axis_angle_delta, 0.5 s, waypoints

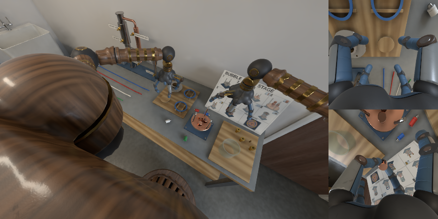R 670 -12 1012, 0 -1 -100, 100 5 0, 21, tips 0 -20 178, 116 0 177, 0 20 178, -116 0 177. L 618 424 948, 0 0 -100, -65 -76 0, 117, tips 0 68 179, 68 0 179, 0 -68 179, -68 0 179. Camera 95 46 1610, 45 35 -82, 61 -79 0

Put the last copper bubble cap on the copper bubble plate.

right position: -9.0 11.8 4.3; rotation: 0.10 -0.12 -0.99 1.8; gripper: 0.6; thumb: 0.0 0.9 -0.5; index: 0.0 0.0 0.0; middle: 0.0 -1.3 -0.7; ring: 0.0 0.0 0.0
left position: 0.0 0.0 0.0; gripper: 11.7; thumb: 0.0 0.0 0.0; index: 0.0 0.0 0.0; middle: 0.0 0.0 0.0; ring: 0.0 0.0 0.0
